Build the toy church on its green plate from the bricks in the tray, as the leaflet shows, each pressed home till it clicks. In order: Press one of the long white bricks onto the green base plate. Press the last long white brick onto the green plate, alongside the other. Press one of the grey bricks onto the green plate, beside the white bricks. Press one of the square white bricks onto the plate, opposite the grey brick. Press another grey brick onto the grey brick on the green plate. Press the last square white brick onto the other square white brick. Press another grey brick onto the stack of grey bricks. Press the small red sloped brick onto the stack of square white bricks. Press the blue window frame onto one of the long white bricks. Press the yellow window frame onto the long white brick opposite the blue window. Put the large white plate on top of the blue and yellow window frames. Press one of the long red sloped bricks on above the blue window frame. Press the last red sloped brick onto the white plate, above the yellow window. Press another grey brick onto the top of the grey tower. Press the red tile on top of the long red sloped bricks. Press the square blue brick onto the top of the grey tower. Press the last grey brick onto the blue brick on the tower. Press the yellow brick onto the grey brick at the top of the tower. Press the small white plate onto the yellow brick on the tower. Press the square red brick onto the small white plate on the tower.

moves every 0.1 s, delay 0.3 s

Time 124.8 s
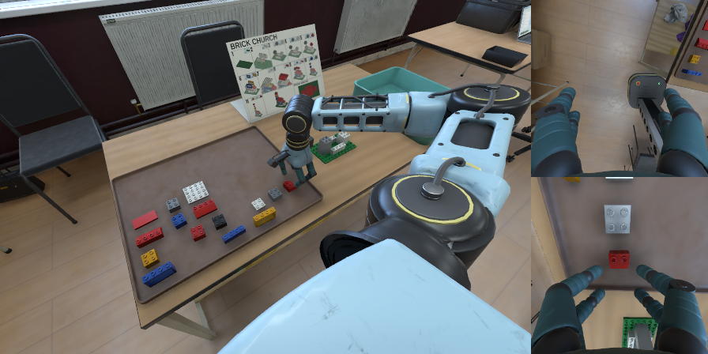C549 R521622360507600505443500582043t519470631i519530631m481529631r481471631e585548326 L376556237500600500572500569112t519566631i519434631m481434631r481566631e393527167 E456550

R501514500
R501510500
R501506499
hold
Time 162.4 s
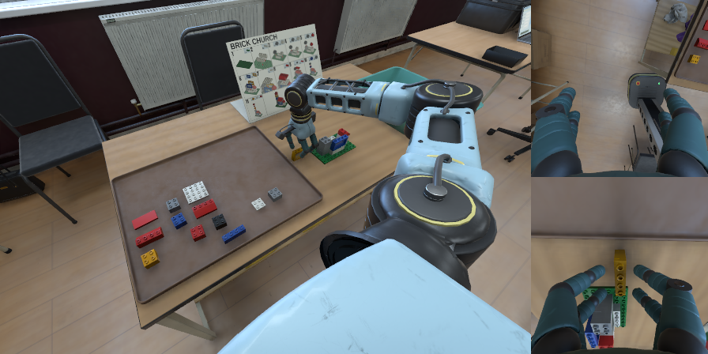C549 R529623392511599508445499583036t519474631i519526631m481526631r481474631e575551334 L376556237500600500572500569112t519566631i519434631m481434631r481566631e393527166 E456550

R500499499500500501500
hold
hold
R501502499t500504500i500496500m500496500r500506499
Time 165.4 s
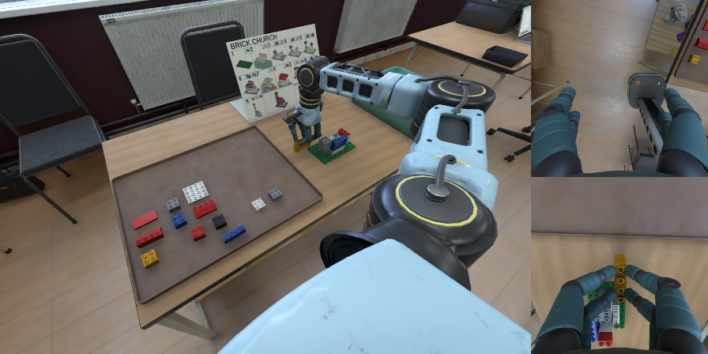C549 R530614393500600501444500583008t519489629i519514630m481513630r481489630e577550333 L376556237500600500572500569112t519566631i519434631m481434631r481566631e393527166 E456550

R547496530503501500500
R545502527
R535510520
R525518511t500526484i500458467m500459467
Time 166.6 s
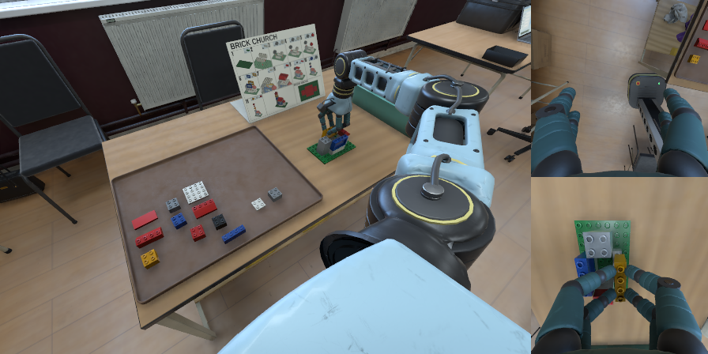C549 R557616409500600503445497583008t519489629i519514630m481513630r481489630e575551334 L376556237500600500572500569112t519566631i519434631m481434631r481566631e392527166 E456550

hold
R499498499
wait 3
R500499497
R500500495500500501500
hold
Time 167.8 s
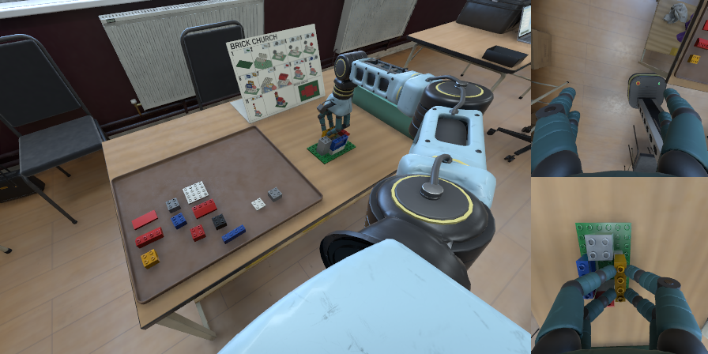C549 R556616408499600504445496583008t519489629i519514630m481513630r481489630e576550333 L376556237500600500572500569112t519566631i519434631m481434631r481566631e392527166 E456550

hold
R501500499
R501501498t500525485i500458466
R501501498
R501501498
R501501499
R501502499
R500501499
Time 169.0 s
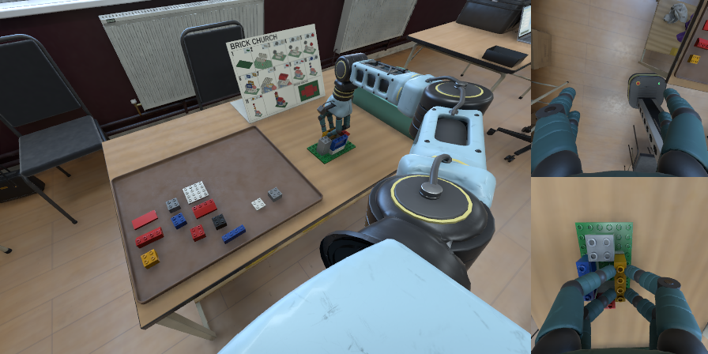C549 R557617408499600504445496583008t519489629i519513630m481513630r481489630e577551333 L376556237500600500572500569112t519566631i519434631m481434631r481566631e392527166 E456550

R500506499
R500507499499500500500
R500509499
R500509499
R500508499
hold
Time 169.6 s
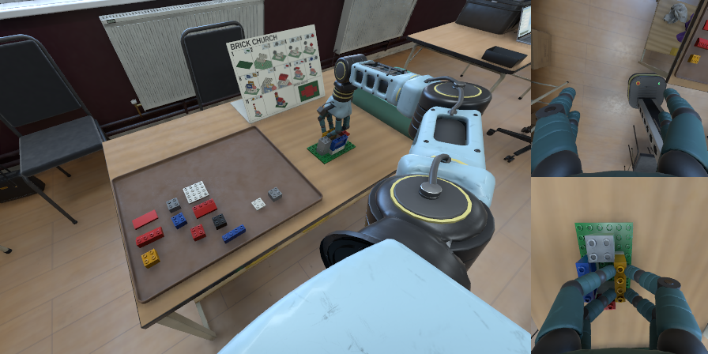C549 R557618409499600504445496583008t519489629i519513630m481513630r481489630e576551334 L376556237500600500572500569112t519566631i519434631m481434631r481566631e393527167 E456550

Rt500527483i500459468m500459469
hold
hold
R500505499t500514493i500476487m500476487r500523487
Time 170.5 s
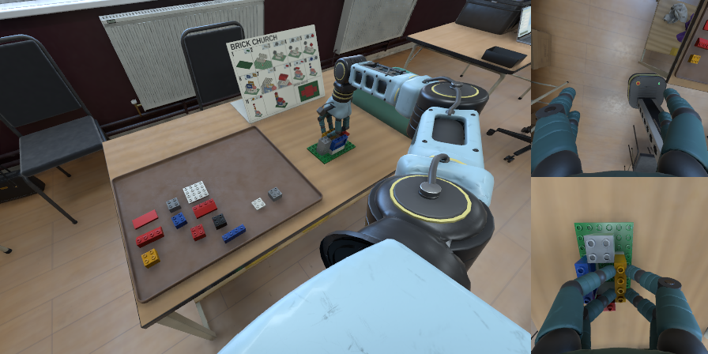C549 R557618409499600504445497583010t519488629i519514630m481514630r481488630e576551334 L376557237500600500572500569112t519566631i519434631m481434631r481566631e393527167 E456550

Ri500504501m500504501r500494501
R500497498r500497501
R500493499t500499501
R500487499
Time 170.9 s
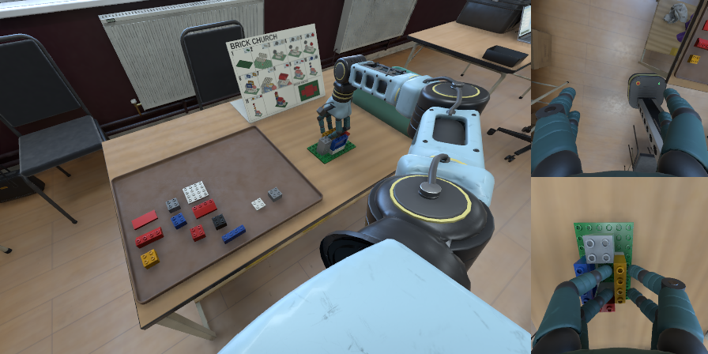C549 R557619408499600503445497583022t519482630i519519630m481519630r481481630e576551333 L376556237500600500572500569112t519566631i519434631m481434631r481566631e392527166 E456550

R500481499
R501478499
R501483499
R500490499
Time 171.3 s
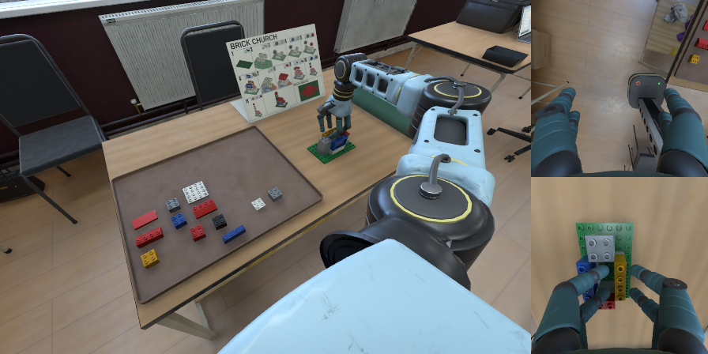C549 R557617408499600503445497583027t519479631i519522631m481522631r481478631e576551333 L376556237500600500572500569112t519566631i519434631m481434631r481566631e392527166 E456550

hold
hold
hold
Rt500499500
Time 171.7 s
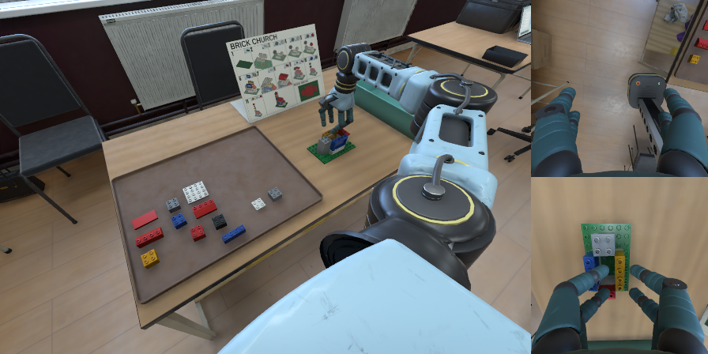C549 R557611408499600503445497583027t519479631i519522631m481522631r481478631e577550333 L376556237500600500572500569112t519566631i519434631m481434631r481566631e392527166 E456550

Rt500493502i500506502m500506502r500494502
Rt500479504i500521504m500521504r500479504
Rt500468502i500535502m500535502r500465502
Rt500464498i500537498m500537498r500463498
Rt500475496i500527496m500527496r500473496
hold
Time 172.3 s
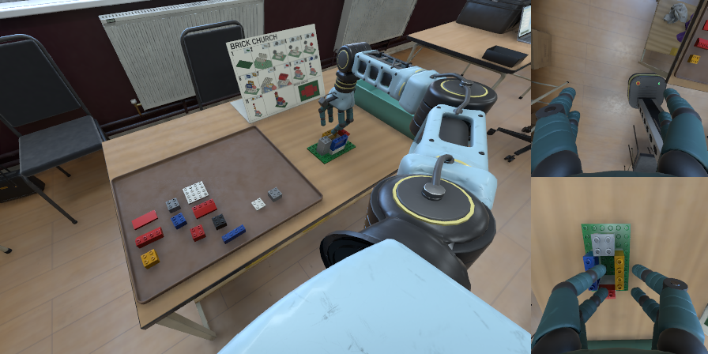C549 R557611408499600503445497583041t519471633i519528633m481528633r481472633e577550333 L376556237500600500572500569112t519566631i519434631m481434631r481566631e392527166 E456550

hold
hold
R496494496t500505500i500495500m500495500r500505500
R489490492t500512500i500489500m500489500r500512500
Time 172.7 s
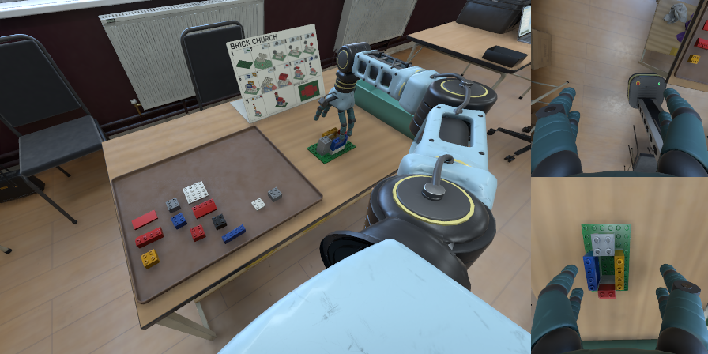C549 R557611408499600503445497583112t519435631i519564632m481563632r481437632e577550333 L376556237500600500572500569112t519566631i519434631m481434631r481566631e392527166 E456550

R474491485t500512500i500489500m500489500
R460497479t500511499i500490499m500490499r500511499
R448502473500501500500t500511499i500490499m500490499r500510499
R442504469t500512493i500490499m500489498r500511497
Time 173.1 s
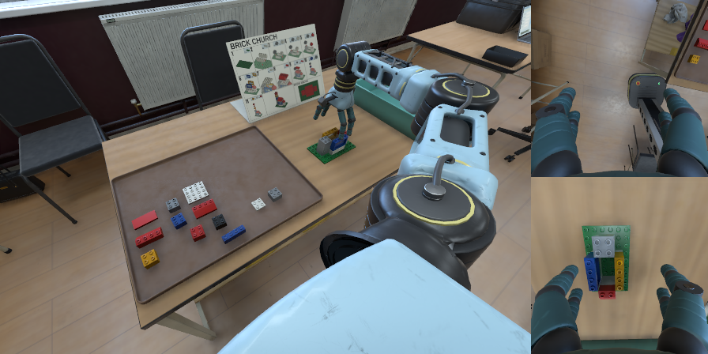C549 R555610407499600503445497583104t519440631i519561632m481561632r481440632e577549332 L376556237500600500572500569112t519566631i519434631m481434631r481566631e392527166 E456550

R439505467499501500500t500514487i500489492m500488491r500512489
R438505467t500516483i500487486m500485485r500516484
R437506467499501500500t500513486i500484483m500484483r500515484e484502512
R437506467t500510491i500487486m500488487r500512488e480501514
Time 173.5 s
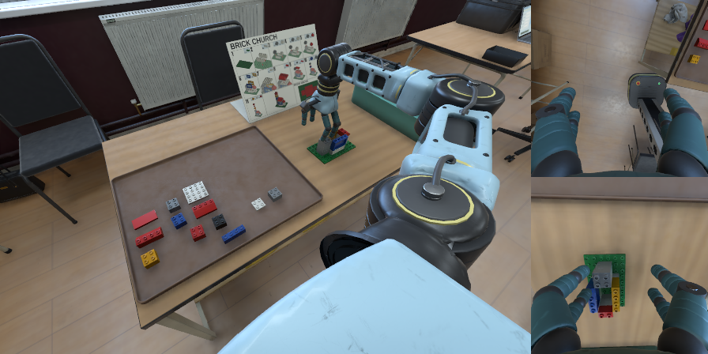C549 R540610400500600504445497584076t519456629i519548631m481548631r481453630e578549332 L376556237500600500572500569112t519566631i519434631m481434631r481566631e392527167 E456550

R437505467499501501500t500508495i500490489m500491490r500509491e476501515
R437505467t500503498i500491494m500492495r500508495
R438505467t500502499i500493497m500497497r500502498
R438506467499501500500t500502500i500497499m500497499r500503499
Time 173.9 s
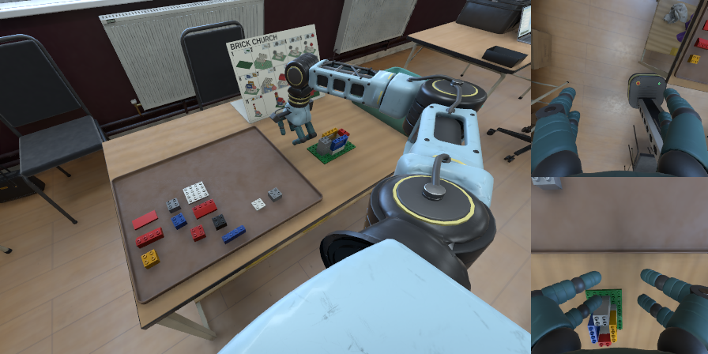C549 R518612389501600503446498584041t519473611i519531615m481530615r481471614e574550335 L376557237500600500572500569112t519566631i519434631m481434631r481566631e393527166 E456550

R438505467t500501499i500499499r500501499
R438505467499501500500t500502499i500496498m500495498r500505498
R438505467t500501500i500499500m500498500r500502500
R439506467499501501500m500499500e452505509
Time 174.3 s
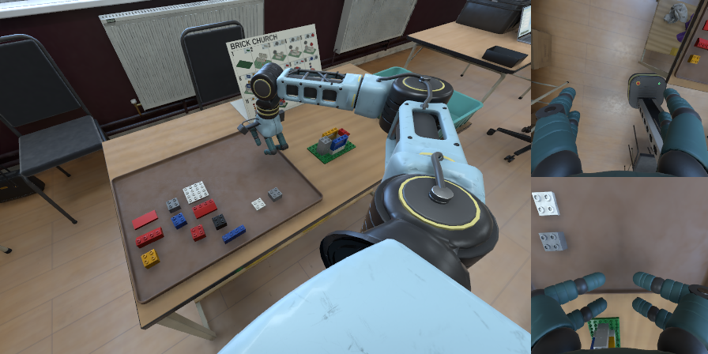C549 R494614377501600502447499585028t519478609i519522610m481523609r481477609e560552342 L377556237500600500572500569112t519566631i519434631m481434631r481566631e393527166 E456550

R439505467e449505506
R439505467e446505503
R440505468500501501500e445506499
R442507470e444504496
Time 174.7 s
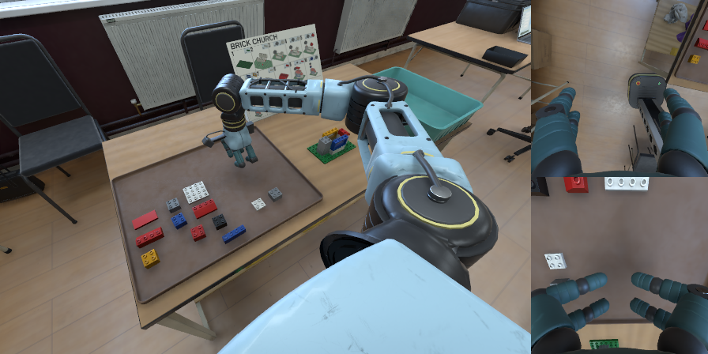C549 R476616368501600501448500586025t519479609i519521609m481521609r481479609e548554345 L377556237500600500572500569112t519566631i519434631m481434631r481566631e393527166 E456550

R450511474e451507493
R460517479500500501500e460510491
R475520486e473509493
R488520493e485509495
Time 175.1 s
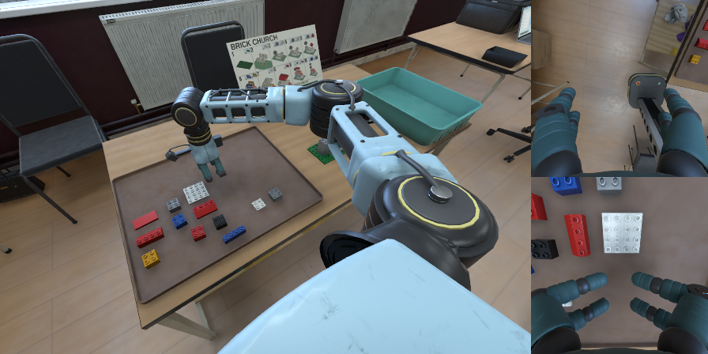C549 R455618357501600501449500586026t519479609i519521609m481521609r481479609e530556345 L377557237500600500572500569112t519566631i519434631m481434631r481566631e393527166 E456550

R496514498
R500507499
hold
R502500500500500500500
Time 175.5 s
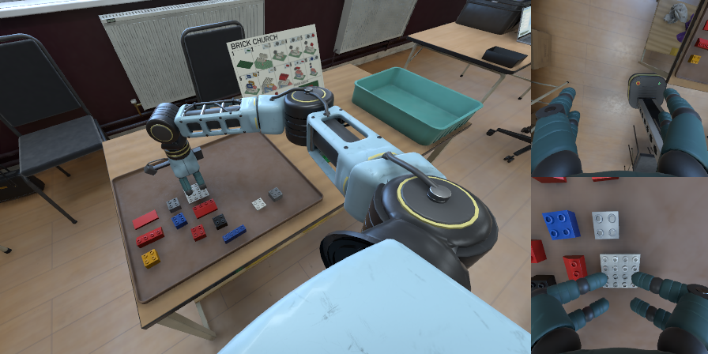C549 R444624352501600500449500586026t519479609i519521609m481521609r481479609e519558343 L377556237500600500572500569112t519566631i519434631m481434631r481566631e393527166 E456550

hold
hold
R501500500
R501503500
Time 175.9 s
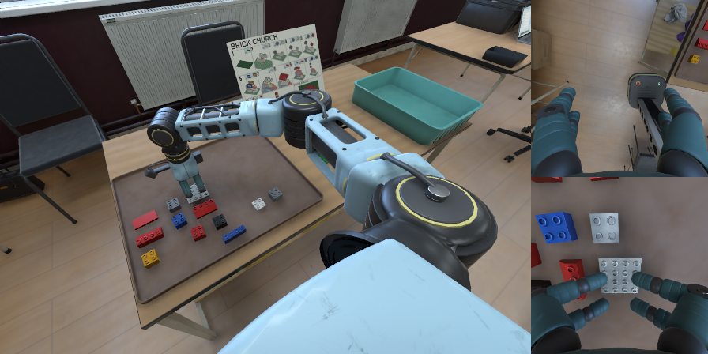C549 R443626351500600500449500586026t519479609i519521609m481521609r481479609e519559342 L377556237500600500572500569112t519566631i519434631m481434631r481566631e393527166 E456550

R502510501
R502515501
R502518501
R502516500
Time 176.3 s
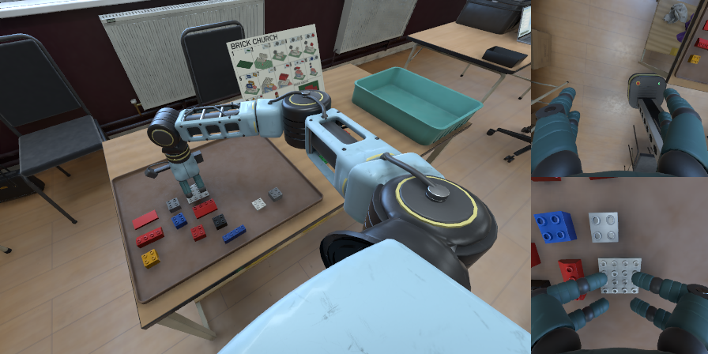C549 R443627351501600500449500586026t519479609i519521609m481521609r481479609e519559342 L377556237500600500572500569112t519566631i519434631m481434631r481566631e393527166 E456550

R502514499
R501509499
hold
hold
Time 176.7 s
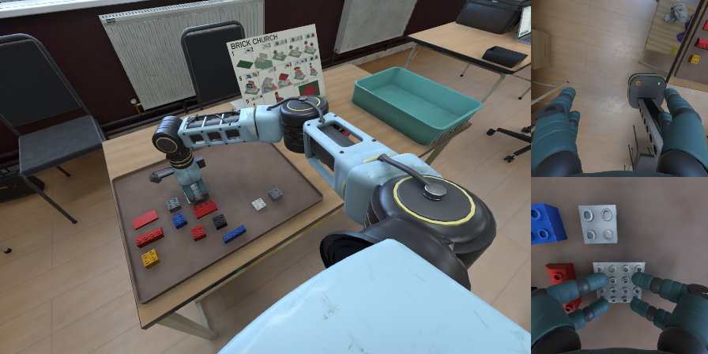C549 R444632352501600500449500586026t519479609i519521609m481521609r481479609e518562342 L377556237500600500572500569112t519566631i519434631m481434631r481566631e393527166 E456550

Rt500499501
Rt500498501r500499501
Rm500501501
Rt500504501i500496501m500496501r500504501
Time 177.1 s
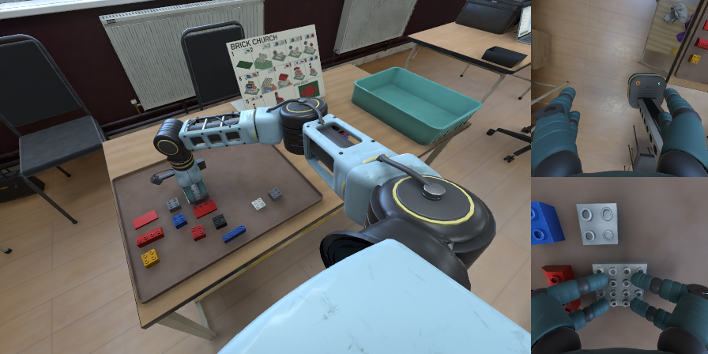C549 R444633352500600500449500586024t519480608i519520608m481520608r481480609e518563342 L377557237500600500572500569112t519566631i519434631m481434631r481566631e393527167 E456550

hold
Rt500504501i500496501m500496501r500505501
Rt500504500i500496500m500495500r500505500
Rt500505501i500496501r500505500
Rt500499500i500500501m500495500r500500499
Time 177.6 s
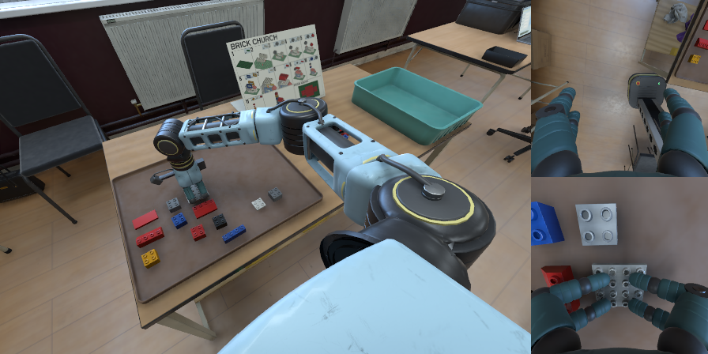C549 R444634352500600500449500586018t519483609i519517608m481517609r481483609e518563342 L377557237500600500572500569112t519566631i519434631m481434631r481566631e393527167 E456550

Rt500501499i500498499m500498499r500502498
Rt500502497i500495496m500495496r500505496
Rt500505497i500494496m500494495r500508495
hold
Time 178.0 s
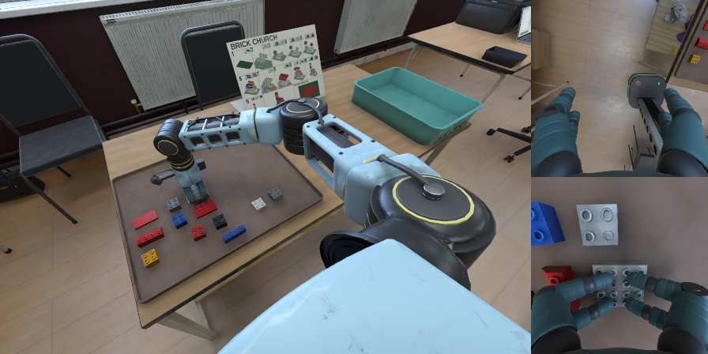C549 R443634352500600500449500586014t519485610i519516610m481515610r481485610e518563342 L377556237500600500572500569112t519566631i519434631m481434631r481566631e393527167 E456550

hold
R502498500
R502495500
R501491500
R501488500
R501486500
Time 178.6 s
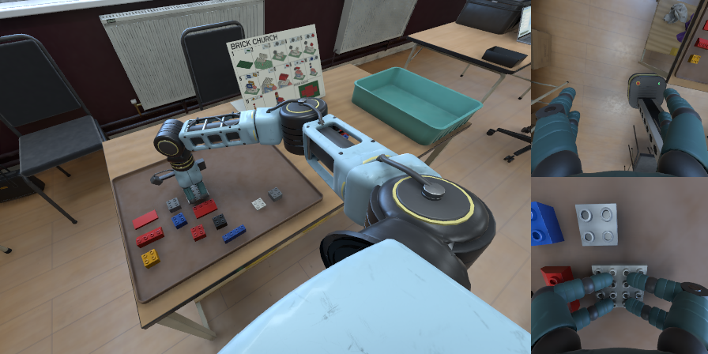C549 R444634352500600500449500586014t519485609i519515609m481515609r481485609e518563342 L377556237500600500572500569112t519566631i519434631m481434631r481566631e393527167 E456550

R501485500
R501485500
R501486499
R501490499
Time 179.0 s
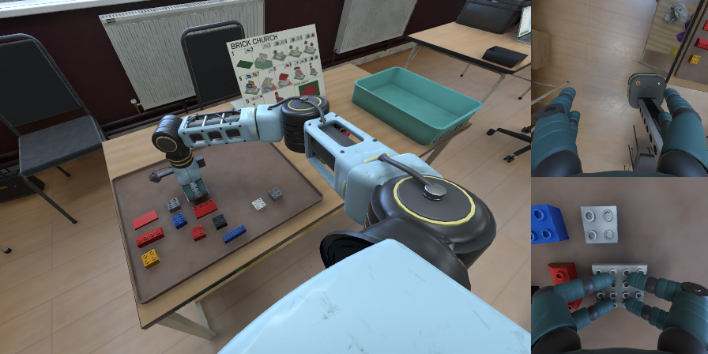C549 R444631352500600500449500586014t519485609i519516609m481515609r481485609e519562342 L377556237500600500572500569112t519566631i519434631m481434631r481566631e393527166 E456550

hold
hold
R501499500i500493496m500493495r500507496
hold
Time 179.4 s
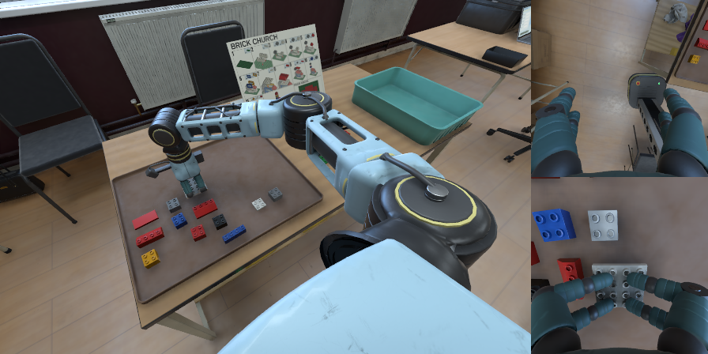C549 R444626352501600500449500586014t519485609i519516609m481515609r481485609e519560342 L377556237500600500572500569112t519566631i519434631m481434631r481566631e393527166 E456550

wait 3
R502500500
hold
R502500500
hold
hold
R509496503
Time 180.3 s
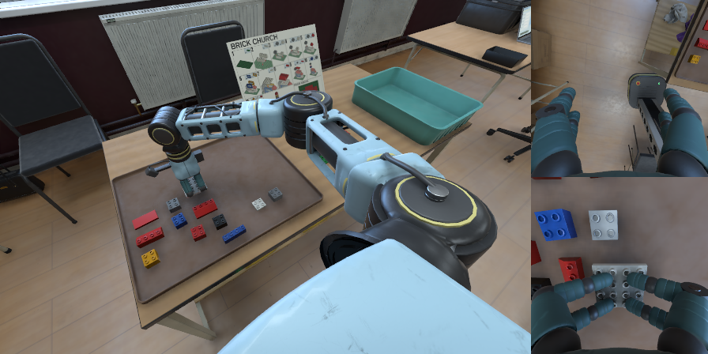C549 R444626352501600500449500586014t519485609i519516609m481515609r481485609e519560342 L377556237500600500572500569112t519566631i519434631m481434631r481566631e393527166 E456550

R518492507
R532490514
R544491519e538490508
R554492524t500504498m500492494r500507497
R561493526500499500500
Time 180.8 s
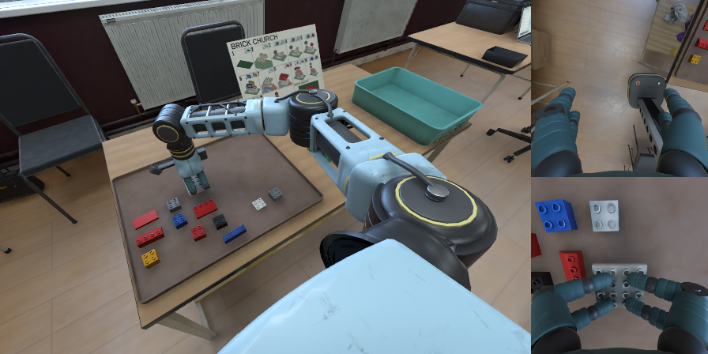C549 R447624353500600500449500586014t519485609i519516609m481515609r481485609e522559343 L377557237500600500572500569112t519566631i519434631m481434631r481566631e393527166 E456550

R564493527
R565492528
R565492528499499499500
R565492528
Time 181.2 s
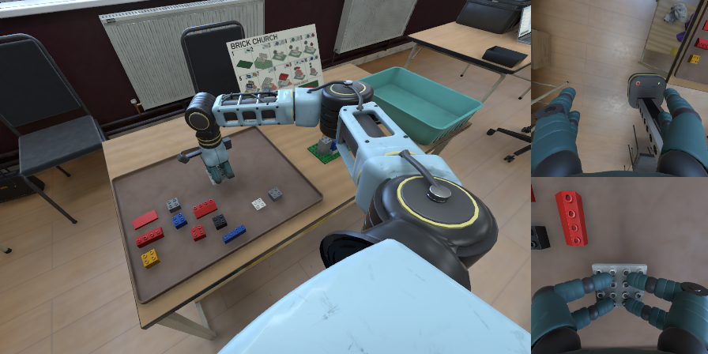C549 R468621362500600501449499586014t519485609i519515609m481514609r481485610e542556345 L377556237500600500572500569112t519566631i519434631m481434631r481566631e393527166 E456550

R565492528500499499500
R564492528500499499500
R564492528
R564492528500499499500
